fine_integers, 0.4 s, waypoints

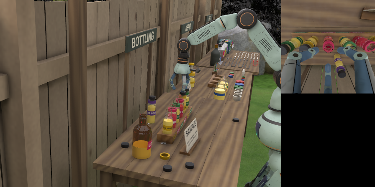R 532 54 214, 0 0 -100, 50 87 0, 58, tips 0 -37 147, 32 18 146, -32 18 146. Base. Camera 153 1870 743, 31 -90 -30, -94 -34 4
53219,5436,21446,-8111,-30320,45,5752,0,-3653,14692,3184,1848,14650,-3202,1840,14643,0,0,0

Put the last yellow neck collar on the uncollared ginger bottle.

53214,5454,21439,-8112,-30321,49,5764,0,-3650,14697,3169,1804,14646,-3245,1887,14636,129,1702,0
